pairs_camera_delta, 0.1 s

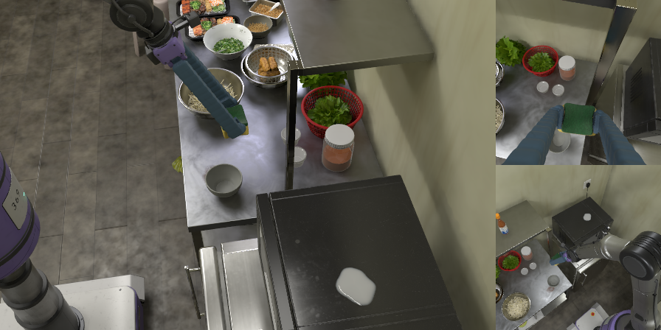R -44 -126 1392, 45 47 76, 24 75 -61, 68. Camera 1402, -4 -63 -78

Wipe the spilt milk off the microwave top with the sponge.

position x=+20 y=+29 z=-50 rotation rx=-0.5 ry=+2.9 rz=+3.4 grip=-1
